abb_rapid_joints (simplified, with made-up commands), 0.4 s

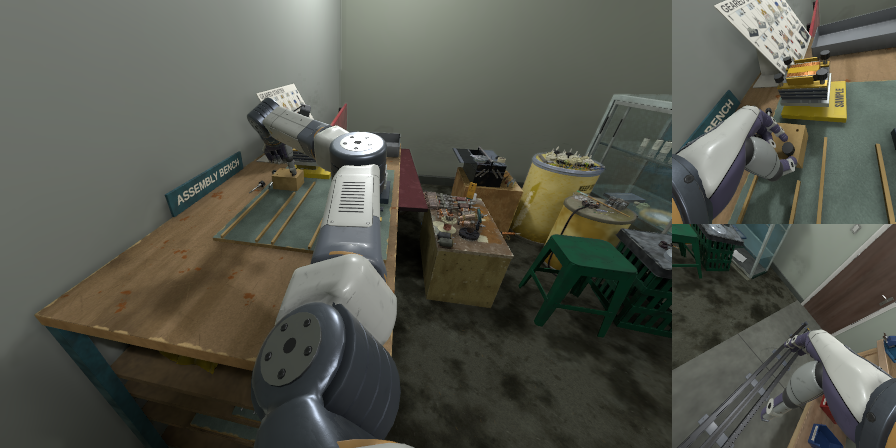R joints 96 15 -73 84 -120 94 -117, 625 1 110, 0 0 -100, 100 0 0, 96, tips 15 -12 123, 21 106 124, 4 106 125, -13 107 122, -28 104 102. L joints 122 69 60 55 -69 -65 -21, 23 942 83, 30 12 -95, 27 -96 -4, 15, tips 15 -25 124, 15 -69 126, 6 -43 72, -10 -40 64, -22 -39 59. Torso joints 507. Base. Head 83 31. Camera 61 89 391, 10 85 -52, 99 -12 0
T_ROB_R: MoveAbsJ [96.3,14.6,-73.1,83.6,-120.4,94.1,-116.6], v10, fine, tool0;
T_ROB_R: g_MoveTo 96.0;
T_ROB_R: Set_thumb [14.9,-12.0,123.1];
T_ROB_R: Set_index [21.1,105.7,124.2];
T_ROB_R: Set_middle [3.9,106.3,125.3];
T_ROB_R: Set_ring [-12.5,106.7,121.6];
T_ROB_R: Set_little [-28.1,104.4,102.2];
T_ROB_L: MoveAbsJ [122.4,68.7,60.2,54.8,-68.7,-65.3,-20.9], v10, fine, tool0;
T_ROB_L: g_MoveTo 15.5;
T_ROB_L: Set_thumb [14.9,-25.5,124.3];
T_ROB_L: Set_index [15.5,-68.6,125.5];
T_ROB_L: Set_middle [6.3,-43.3,72.2];
T_ROB_L: Set_ring [-9.8,-39.6,64.3];
T_ROB_L: Set_little [-21.5,-39.5,58.6];
Set_torso [506.8];
Set_base [0.0,0.0,0.0];
Set_head [83.1,31.5];

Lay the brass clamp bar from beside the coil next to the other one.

T_ROB_L: MoveAbsJ [123.1,68.7,57.5,54.0,-68.2,-66.7,-19.6], v30, fine, tool0;
T_ROB_L: g_MoveTo 8.2;
T_ROB_L: Set_thumb [14.8,-30.5,124.3];
T_ROB_L: Set_index [15.5,-63.6,125.5];
T_ROB_L: Set_middle [6.3,-43.3,74.2];
T_ROB_L: Set_ring [-9.8,-40.6,66.3];
T_ROB_L: Set_little [-21.2,-39.5,59.2];
Set_base [0.0,-0.1,0.0];
